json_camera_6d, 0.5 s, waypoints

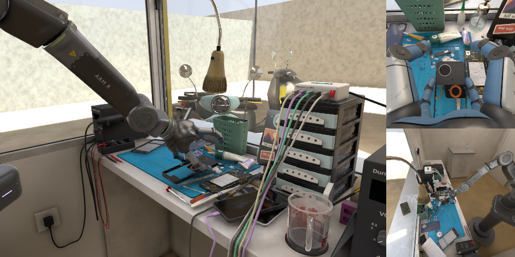R 33 64 820, 64 41 65, 14 76 -63, 108, tips 0 -60 146, 60 0 146, -1 63 147, -63 0 146. Camera 361, -3 -96 -26
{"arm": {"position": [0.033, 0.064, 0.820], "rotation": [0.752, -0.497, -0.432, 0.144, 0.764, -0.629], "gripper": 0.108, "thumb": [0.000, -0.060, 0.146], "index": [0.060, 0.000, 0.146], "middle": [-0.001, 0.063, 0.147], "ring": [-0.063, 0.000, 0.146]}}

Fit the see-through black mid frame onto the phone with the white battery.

{"arm": {"position": [0.127, 0.070, 0.786], "rotation": [0.749, -0.496, -0.439, 0.137, 0.764, -0.630], "gripper": 0.091, "thumb": [0.000, -0.060, 0.146], "index": [0.060, 0.000, 0.146], "middle": [-0.002, 0.055, 0.146], "ring": [-0.056, 0.002, 0.146]}}
